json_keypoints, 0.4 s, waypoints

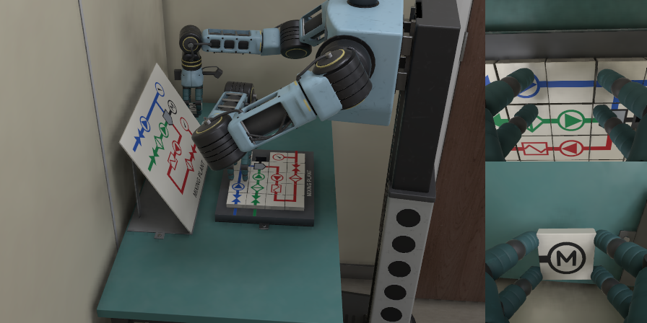R 543 -293 858, 1 -1 -100, -22 98 -1, 43, tips 18 -29 130, 19 30 131, -19 30 131, -19 -29 131. L 333 -7 846, 0 0 -100, 10 -100 0, 52, tips 19 34 131, 19 -35 131, -19 -34 131, -19 34 131. Base. Camera 21 1350 1808, 18 -81 -56, -98 -21 -1
{"right": {"points": [541.3, -291.8, 978.0, 549.6, -323.3, 858.3, 535.9, -261.8, 857.8], "thumb": [18.1, -29.2, 130.2], "index": [18.6, 29.9, 130.7], "middle": [-18.6, 29.9, 130.9], "ring": [-18.6, -29.3, 130.7]}, "left": {"points": [332.9, -7.9, 965.8, 336.5, -43.4, 845.6, 329.4, 28.7, 846.0], "thumb": [18.5, 33.9, 130.7], "index": [18.6, -34.8, 131.1], "middle": [-18.6, -34.4, 131.0], "ring": [-18.6, 33.8, 130.9]}, "base": [0.0, 0.0, 0.000]}

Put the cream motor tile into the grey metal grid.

{"right": {"points": [470.1, -287.8, 988.0, 489.5, -302.1, 868.0, 450.7, -273.9, 868.0], "thumb": [18.1, -14.6, 126.6], "index": [18.6, 5.5, 123.9], "middle": [-18.6, 6.3, 124.0], "ring": [-18.6, -6.0, 123.9]}, "left": {"points": [330.8, 12.3, 951.8, 334.2, -24.0, 831.7, 326.9, 49.2, 831.9], "thumb": [18.5, 34.4, 130.7], "index": [18.6, -34.9, 131.0], "middle": [-18.6, -34.5, 131.0], "ring": [-18.6, 34.3, 131.0]}, "base": [-0.1, 0.0, 0.000]}
